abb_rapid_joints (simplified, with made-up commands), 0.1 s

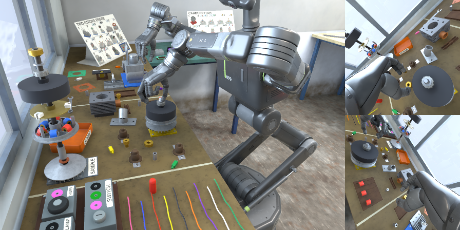R joints 119 83 -74 130 -82 80 -154, 391 -283 207, 0 0 -100, 91 42 0, 11, tips 15 28 124, 15 65 125, 6 43 74, -10 40 66, -21 39 59. L joints 132 27 -104 115 79 -67 76, 481 15 162, 0 0 -100, -96 29 0, 43, tips 15 -18 124, 23 -75 125, 7 -75 125, -10 -40 66, -21 -39 59. Torso joints 164. Base. Camera 779 758 555, -39 -78 -50, -90 44 1
T_ROB_R: MoveAbsJ [118.9,83.1,-74.4,130.2,-82.0,79.9,-154.4], v10, fine, tool0;
T_ROB_R: g_MoveTo 10.7;
T_ROB_R: Set_thumb [14.8,28.4,124.1];
T_ROB_R: Set_index [15.3,64.7,125.4];
T_ROB_R: Set_middle [6.1,43.4,74.0];
T_ROB_R: Set_ring [-10.0,40.2,65.8];
T_ROB_R: Set_little [-21.5,39.3,59.3];
T_ROB_L: MoveAbsJ [131.9,27.2,-103.9,115.1,78.9,-67.1,76.1], v10, fine, tool0;
T_ROB_L: g_MoveTo 42.6;
T_ROB_L: Set_thumb [15.3,-17.6,124.3];
T_ROB_L: Set_index [23.3,-75.0,125.1];
T_ROB_L: Set_middle [6.8,-75.4,124.8];
T_ROB_L: Set_ring [-10.2,-40.2,66.1];
T_ROB_L: Set_little [-21.1,-38.6,59.3];
Set_torso [163.6];
Set_base [0.0,0.0,0.0];

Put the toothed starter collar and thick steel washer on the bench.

T_ROB_R: MoveAbsJ [118.9,83.0,-74.5,130.2,-82.1,79.8,-154.3], v10, fine, tool0;
T_ROB_R: g_MoveTo 10.8;
T_ROB_R: Set_thumb [14.7,27.9,124.4];
T_ROB_R: Set_index [14.8,65.4,125.4];
T_ROB_R: Set_middle [6.0,43.3,74.0];
T_ROB_R: Set_little [-20.9,39.4,58.5];
T_ROB_L: MoveAbsJ [135.0,18.6,-102.5,116.4,80.7,-74.7,93.1], v400, fine, tool0;
T_ROB_L: g_MoveTo 42.7;
T_ROB_L: Set_thumb [15.2,-17.6,124.5];
T_ROB_L: Set_index [23.4,-74.9,125.1];
T_ROB_L: Set_middle [6.8,-74.7,125.2];
T_ROB_L: Set_ring [-10.2,-40.2,66.3];
T_ROB_L: Set_little [-20.7,-38.7,59.3];
